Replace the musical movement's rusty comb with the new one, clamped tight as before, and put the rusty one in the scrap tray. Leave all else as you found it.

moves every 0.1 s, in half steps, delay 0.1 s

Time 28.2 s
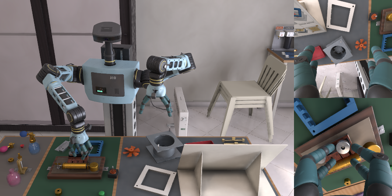C527 R421717520500600500588500453032t518476631i519524631m481524631r481476631e375635575 L512657522500600500401500516112t519566631i519434631m481434631r481566631e550622585

hold
hold
Rt500505500i500496500m500495500r500505500
R499498502
Rt500505500i500496500m500495500
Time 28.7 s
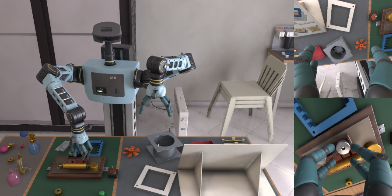C527 R421717520500600500588501452028t518478631i519523631m481522631r481478631e375635575 L512657522500600500401500516112t519566631i519434631m481434631r481566631e550622585

Rt500504500i500496500m500496500r500504500
Rt500503499i500497499m500496499r500504499
Rt500509497i500488496m500488496r500512496
Rt500515494i500479492m500480492r500520492
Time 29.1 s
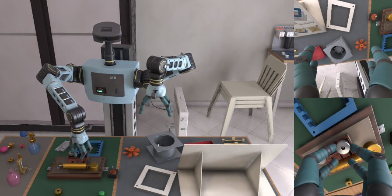C527 R421717520500600500588501452023t518481631i519520631m481515630r481485630e375635575 L512657522500600500401500516112t519566631i519434631m481434631r481566631e550622585

Rt500516493i500477490m500480490r500520490
R501498503500494500500t500517493i500477490m500486493r500514493
R506498501500454500500t500515495i500480492m500492497r500508497
R513498498500408500500t500513496i500481493m500494498r500506498
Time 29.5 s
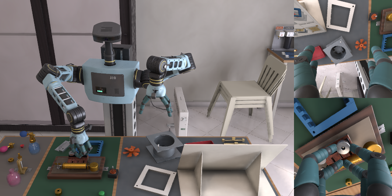C527 R421717520500600500589501455021t518482630i519519630m481506626r481494626e375636575 L512657522500600500401500516112t519566631i519434631m481434631r481566631e550622585

R519498500500374500500t500512496i500482494m500495498r500505498
R521498503500362500500t500511497i500484495m500497499r500503499
R521498508498360499500t500509497i500487496m500499500r500501500
R521498512498358499500t500508498i500490497m500502501r500498501
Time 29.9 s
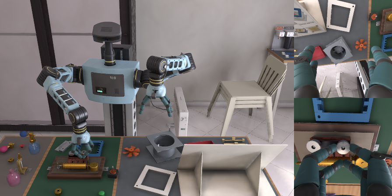C527 R424717519499600500597501524021t518482631i519519631m481506627r481494627e375640574 L512657522500600500401500516112t519566631i519434631m481434631r481566631e550622585

R517498518500358500500t500506498i500492498m500504501r500496501
R514498520500358500500t500505499i500494499m500505502r500495502
R509498524500358500500t500504499i500496499m500505502r500494502
R506498525500358500500t500505499i500495499m500503501r500497501
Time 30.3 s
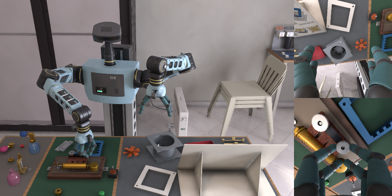C527 R427717522499600500546500589022t518481631i519520631m481510629r481490629e374642573 L512657522500600500401500516112t519566631i519434631m481434631r481566631e550622585

R501500526500358500500e482508503
R494500525500358500500i500494498e482506503
R490498524500358500500t500506498
R487498522500358500500
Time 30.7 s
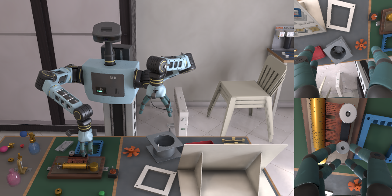C527 R427717525500600500464500593023t519481632i519520631m481512630r481488630e370643574 L512657522500600500401500516112t519566631i519434631m481434631r481566631e550622585

R481500519500358500500
R479498515500358500500t500506498i500493498m500498499r500502499
R477498512500358500500t500507498i500491497m500497499r500503499
R475496506500358500500t500508498i500490497m500496499r500504499
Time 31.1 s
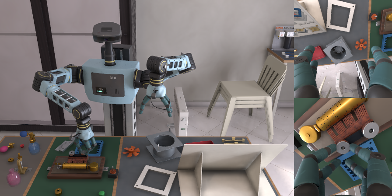C527 R424717528500600500403500525022t519481631i519520631m481511629r481489629e365646575 L512657522500600500401500516112t519566631i519434631m481434631r481566631e550622585

R476494502500358500500i500489497m500496499
R478492498500366500500i500490497m500498499e486508503
R483492497500406500500t500506498i500492497m500501500r500499500e495502501
R491492499500450500500t500505498i500494498m500504501r500496501
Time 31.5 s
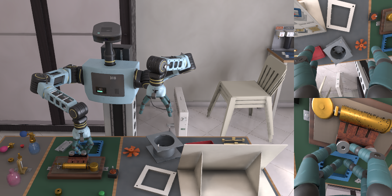C527 R421717528500600500410500456022t519481632i519520631m481508628r481491628e362647576 L512657522500600500401500516112t519566631i519434631m481434631r481566631e550622585

Rt500504499i500495499m500505502r500495502
Ri501496499m500505502r500495502
Ri501496499
Rt500503499i500497499r500499500
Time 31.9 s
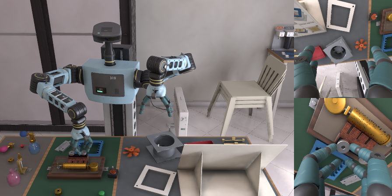C527 R421716528500600501417500444023t519481632i519521632m481513630r481486630e362647576 L512657522500600500401500516112t519566631i519434631m481434631r481566631e550622585

R498496503498502499500t500501500i500499500m500499500r500501500
R498498503498508499500t500499500i500501500m500499499r500501499
R501498505498526499500t500497500i500503500m500502500r500498500
R506500506500548500500t500495500i500505500m500504500r500495500
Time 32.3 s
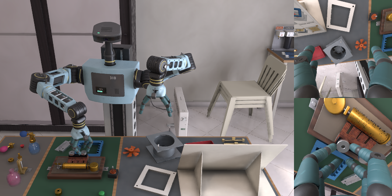C527 R421716528500600500413500452027t519479632i519522632m481514630r481486630e362647576 L512657522500600500401500516112t519566631i519434631m481434631r481566631e550622585

R510500506500580500500t500495500m500509501r500491501
R516502505500608500500t500497500i500501500m500508501r500492501
R520502502500626500500t500500499m500507500
R521502501500634500500i500499499m500504500r500496500
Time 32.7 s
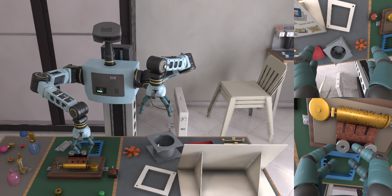C527 R424716528500600500401500512033t519475631i519525632m481522631r481478631e364646575 L512657522500600500401500516112t519566631i519434631m481434631r481566631e550622585

R519502495500636500500r500498500e526488495
R517502491500636500500e529486494
R514500488498634499500
R511500486498634499500
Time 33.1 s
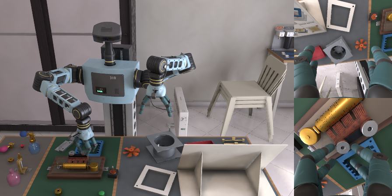C527 R427717527500600500432500574032t519476631i519524631m481524631r481476631e369644574 L512657522500600500401500516112t519566631i519434631m481434631r481566631e550622585

R508500484500634500500
R504500481500636500500
R500500481500636500500
R497498482500636500500
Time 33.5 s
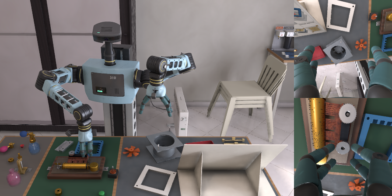C527 R428717523500600500516500599032t519476631i519524631m481524631r481476631e373643573 L512657522500600500401500516112t519566631i519434631m481434631r481566631e550622585

R491498483500634500500e519490500
R486498485500634500500e515486502
R484498488500634500500
R481498489498636499500
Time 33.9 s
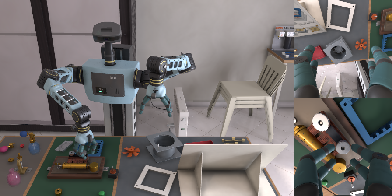C527 R426717520500600500576500565032t519476631i519524631m481524631r481476631e375641574 L512657522500600500401500516112t519566631i519434631m481434631r481566631e550622585

R478498494500636500500
R476498497500636500500
R477500503500634500500
R478498505500626500500
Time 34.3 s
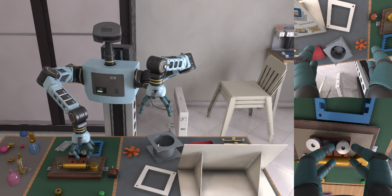C527 R423717519500600500599500490032t519476631i519524631m481524631r481476631e375638575 L512657522500600500401500516112t519566631i519434631m481434631r481566631e550622585

R485498505500590500500
hold
hold
R498500503
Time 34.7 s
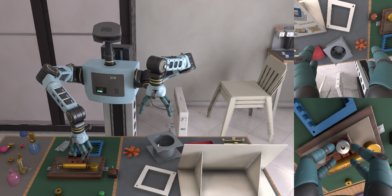C527 R421717520500600500588500452032t519476631i519524631m481524631r481476631e375636575 L512657522500600500401500516112t519566631i519434631m481434631r481566631e550622585

R498500503500500500500
hold
Rt500505500i500496500m500496500r500504500
hold
Rt500505500i500496500r500504500
Rt500503500i500496500m500496500r500504500
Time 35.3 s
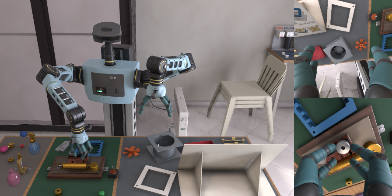C527 R421717520500600500588500452025t519480631i519521631m481520631r481480631e375636575 L512657522500600500401500516112t519566631i519434631m481434631r481566631e550622585

Rt500504499i500495499m500496499r500505499
Rt500509496i500486495m500487495r500513495
Rt500515494i500478491m500480492r500520491
Rt500515494i500477490m500482492r500518492
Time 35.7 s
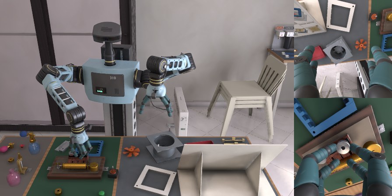C527 R421717520500600501588501452021t519482630i519519631m481509627r481491627e375636575 L512657522500600500401500516112t519566631i519434631m481434631r481566631e550622585

R501498503500492500500t500516494i500476490m500487494r500513494
R507498500500454500500m500491496r500509496
R513498498500408500500
R519498500500374500500
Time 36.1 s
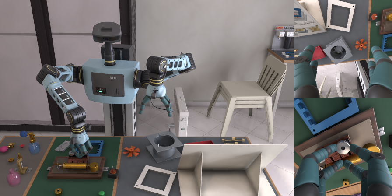C527 R422717519500600501596501473021t519482630i519519630m481506626r481495626e375637575 L512657522500600500401500516112t519566631i519434631m481434631r481566631e550622585

R521498503498362499500
R521498508498358499500t499515495i500478491m500492497r500508497
R520498514498358499500
R517498518500358500500t500514495i500479492m500493497r500507497e499512497
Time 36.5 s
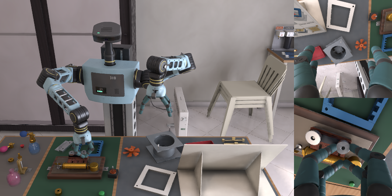C527 R426717520500600500579500562021t518482631i519519630m481506627r481494627e374641574 L512657522500600500401500516112t519566631i519434631m481434631r481566631e550622585

R514498520500358500500t500513495i500480492m500494497r500505497e497510498
R510498522500358500500t500512496i500483494m500496498r500503498e491510499
R504498524500358500500t500511497i500485495m500498499r500502499e486510501
R501498526500358500500t500510497m500499499r500501499
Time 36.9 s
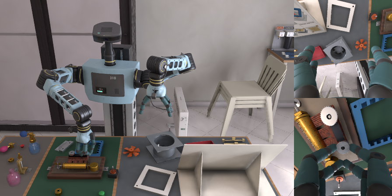C527 R428717523500600500516500599021t519482631i519519631m481506627r481494627e373642574 L512657522500600500401500516112t519566631i519434631m481434631r481566631e550622585

R496498526500358500500i500486495
R490498524500358500500t500509497m500500499r500501500
R487498522500358500500i500487495m500501500r500500501
R481498519500358500500m500499500r500501500
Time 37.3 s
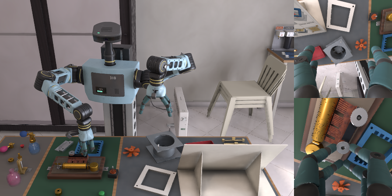C527 R426717527500600500429500571021t519482631i519519631m481508627r481493627e369644574 L512657522500600500401500516112t519566631i519434631m481434631r481566631e550622585

R479498515500358500500i500486495
R477496512500358500500
R475496506500358500500e478510505
R476494502500358500500i500487496m500499500r500500499e482504506
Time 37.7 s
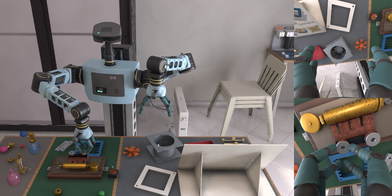C527 R423717528500600500400500504021t519481631i519519631m481507627r481493627e364646575 L512657522500600500401500516112t519566631i519434631m481434631r481566631e550622585

R478492498500364500500
R483494497500404500500t500508497i500488496m500501500r500499500
R489496498500450500500
Rt500509497i500486495m500500499r500501500
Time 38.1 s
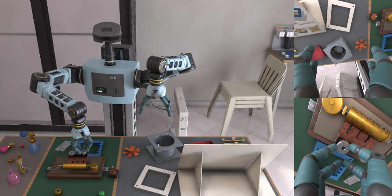C527 R420716528500600500417500445022t519482631i519520631m481508627r481492627e362647576 L512657522500600500401500516112t519566631i519434631m481434631r481566631e550622585

R499498502t500510497i500484494m500497499r500504499
Rt500512496i500481493m500494498r500506498
R499496502t500511496i500482493m500495498r500504498
R499482502498504499500t500509497i500485494m500498499r500501499
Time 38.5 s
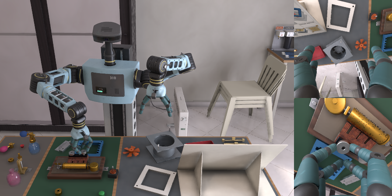C527 R420716528500600500417500444021t519482631i519519631m481507627r481494627e362647576 L512657522500600500401500516112t519566631i519434631m481434631r481566631e550622585

R501466505498512499500i500487495m500501500r500499500
R518464516500532500500t500507498i500488496m500502501r500498501
R542474530500556500500i500489496m500502501r500498501
R571486545500582500500t500506499i500489497m500502501r500498501
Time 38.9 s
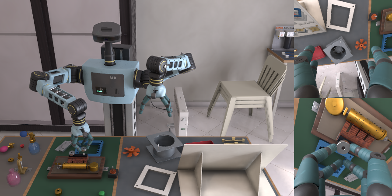C527 R423711530500600500409500458022t519482631i519520631m481508628r481492627e363644576 L511657522500600500401500516112t519566631i519434631m481434631r481566631e550622585

R590494557500600500500i500490497m500502501r500498501
R602498564501610498500
R602500566501614498500m500502500e571474491
R596508565501616498500r500499500e572478492
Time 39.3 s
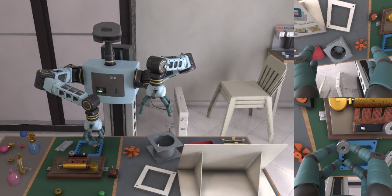C527 R442710541500600500404500526022t519481631i519520631m481510628r481490628e373641574 L512657522500600500401500516112t519566631i519434631m481434631r481566631e550622585

R585520556500616500500t500506498i500491497r500498500
R566542545500616500500
R547566531500616500500
R525586520499612497500
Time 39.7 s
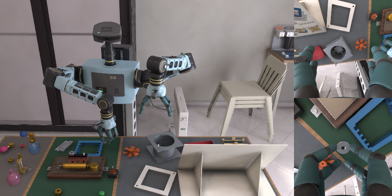C527 R453717547499600500436500577022t519482631i519520631m481511628r481489628e384639573 L512657522500600500401500516112t519566631i519434631m481434631r481566631e550622585

R510596511499604497500
R500584504499578497500
R499562502500548500500
R499534502500522500500
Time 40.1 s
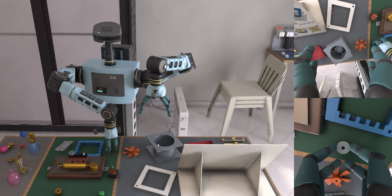C527 R454732548500600500482500598022t519482631i519520631m481511628r481489628e388645571 L512657522500600500401500516112t519566631i519434631m481434631r481566631e550622585

hold
hold
hold
Rt500504499i500493498
R499496502t500501499i500498499
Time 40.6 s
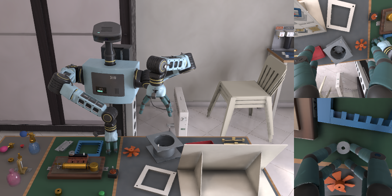C527 R454733548500600500484500599022t519482631i519520631m481511628r481489628e389646571 L512657522500600500401500516112t519566631i519434631m481434631r481566631e550622585

Rt500499500i500501500m500501500r500499500
R499492502t500497500i500503500m500503500r500497500
R498476503500504500500t500495500i500505500m500506500r500494500
R498454503500512500500t500494500i500506500m500510502r500491502
R496424502500540500500t500496500i500502500m500510502r500491502
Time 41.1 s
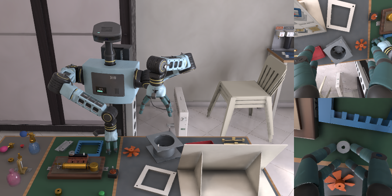C527 R454731548500600500485500599030t519477631i519524631m481515628r481485628e388644572 L512657522500600500401500516112t519566631i519434631m481434631r481566631e550622585

R494400499500572500500m500508502r500492502
R480396490500596500500
R460410481500608500500m500503501e474438524
R433438464500612500500r500498501
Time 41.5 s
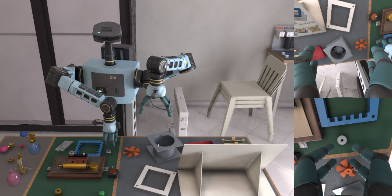C527 R453715547500600500527500596035t519475631i519526631m481523630r481477630e385633575 L512657522500600500401500516112t519566631i519434631m481434631r481566631e550622585

R411464451500614500500
R393484438500614500500
R384494432502614501500
R380498432502612501500
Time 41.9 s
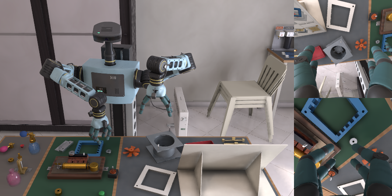C527 R435709537500600500586500551035t519475631i519526631m481525631r481475631e375629578 L512657522500600500401500516112t519566631i519434631m481434631r481566631e549622585

R380498432500612500500
R380498432499612502500
R383502434499612502500
R405518448499602502500
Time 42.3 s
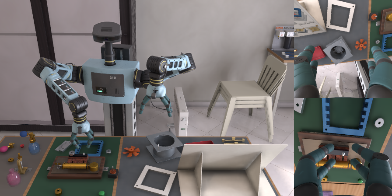C527 R415709525500600501599500486035t519475631i519525631m481525631r481475631e368629580 L512657522500600500401500516112t519566631i519434631m481434631r481566631e550622585

R433536464499586502500
R465546481499556502500
R485544493500528500500
R496528500
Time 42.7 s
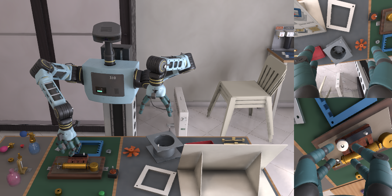C527 R406716520500600501586501448035t519475631i519525631m481525631r481475631e367632579 L512657522500600500401500516112t519566631i519434631m481434631r481566631e550622585

hold
hold
hold
Rt500505500i500495500m500496500r500506500
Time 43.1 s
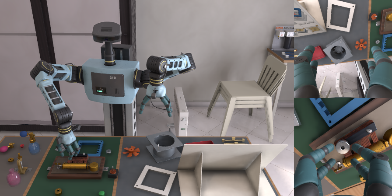C527 R406717520500600501585500448035t519475631i519525631m481525631r481475631e367633579 L512657522500600500401500516112t519566631i519434631m481434631r481566631e550622585

hold
Rt500505500i500495500m500496500r500506500
Rt500505500i500495500m500496500r500505500
Rt499500500i500495500m500496500
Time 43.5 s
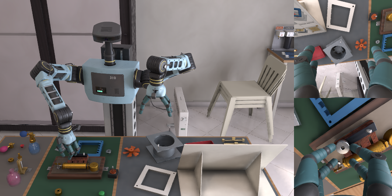C527 R406717520500600501585500448025t519479632i519520631m481520631r481482631e367633579 L512657522500600500401500516112t519566631i519434631m481434631r481566631e550622585

Rt500501500i500499500m500498501r500501500
Rt500510496i500487495m500489496r500513495
R498500503t500519492i500474488m500477489r500525488
R499500502500492500500t500525488i500466481m500470482r500531481
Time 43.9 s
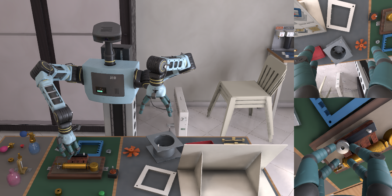C527 R406718520500600501585500448021t519481630i519519631m481507627r481496626e367633579 L512657522500600500401500516112t519566631i519434631m481434631r481566631e550622585

R507498500498452499500t500523490i500467482m500478487r500522486
R514498497498404499500t500523490i500466481r500519488
R520498498498368499500e493534489
R522498502499354502500e493536489
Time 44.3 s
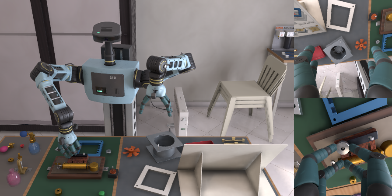C527 R408718519500600500599500490020t519482630i519518631m481507626r481496626e366635578 L511657522500600500401500516112t519566631i519434631m481434631r481566631e550622585

R522498506499352502500e494530491
R522498511500352500500e497522493
R518498516500352500500
R516498519500350500500
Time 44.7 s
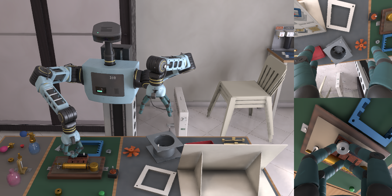C527 R411718521499600500571500570020t519482630i519518631m481507626r481496626e365639577 L511657522500600500401500516112t519566631i519434631m481434631r481566631e550622585

R512498523498350499500
R508498526498352499500
R503498525500352500500
R498498527500352500500
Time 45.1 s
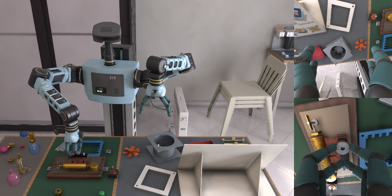C527 R412718524500600499491501600020t519482630i519518631m481507626r481496626e361642577 L511657522500600500401500516112t519566631i519434631m481434631r481566631e550622585

R493498524500350500500
R488498523500350500500e476510509
R483498520500350500500e475508511
R481498516500352500500e475510511
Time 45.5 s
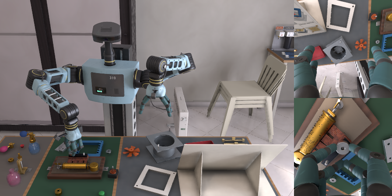C527 R411718527500600499417500556020t519482630i519518631m481507626r481496626e357644579 L511657522500600500401500516112t519566631i519434631m481434631r481566631e550622585

R478498510500352500500e480514506
R477498507500352500500
R477498500500350500500
R479498497500350500500
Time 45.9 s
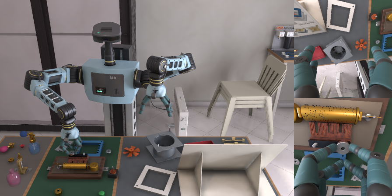C527 R407718528500600500404500471020t519482630i519518631m481507626r481496626e353646580 L512657522500600500401500516112t519566631i519434631m481434631r481566631e550622585

R479498492500350500500
R482498487500352500500
R486498485500352500500e506510494
R490498482500352500500
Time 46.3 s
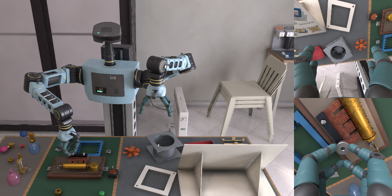C527 R404717525500600500461500408020t519482630i519518631m481507626r481496626e352649580 L512657522500600500401500516112t519566631i519434631m481434631r481566631e550622585

R495498481500350500500
R500498481500358500500
R501498487500400500500
R499498495500448500500
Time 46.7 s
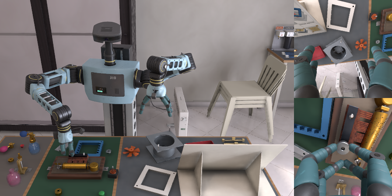C527 R404717522500600501541501409020t519482630i519518631m481507626r481496626e354651579 L512657522500600500401500516112t519566631i519434631m481434631r481566631e550622585

hold
hold
hold
Rt499517494i500473487m500485492r500515492
R496498502498508499500t500506499i500490497m500495498r500505498
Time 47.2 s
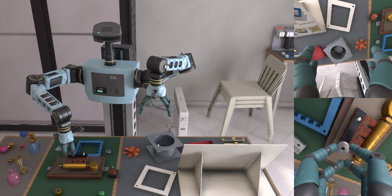C527 R404717522500600501547501412021t519481630i519519631m481507626r481496626e354651579 L512657522500600500401500516112t519566631i519434631m481434631r481566631e550622585

R494498506500526500500t500499500i500501500m500501500r500499500
R494498510500550500500t500497500i500503500m500503500r500497500
R495498516500584500500t500496500i500504500m500504500r500496500
R497500521500614500500t500497500e490486508
